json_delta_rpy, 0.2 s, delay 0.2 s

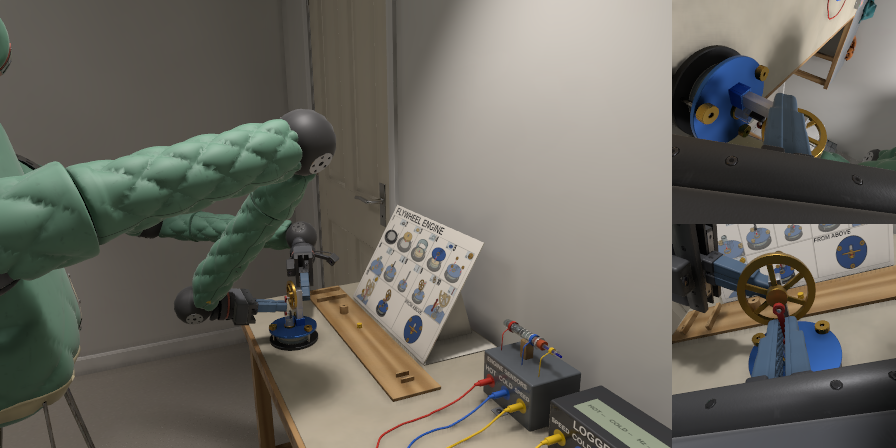R 603 175 96, 98 -5 -21, -5 -100 0, 5. L 670 183 108, -28 -84 -46, -15 -44 89, 0. Base. Camera 278 -965 615, 37 89 -26, 92 -40 -5

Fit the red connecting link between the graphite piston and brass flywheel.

{"right": {"position": {"x": 2.5, "y": -0.4, "z": -0.5}, "rotation": {"roll": -0.2, "pitch": -0.8, "yaw": 0.0}, "grip": 0.00}}
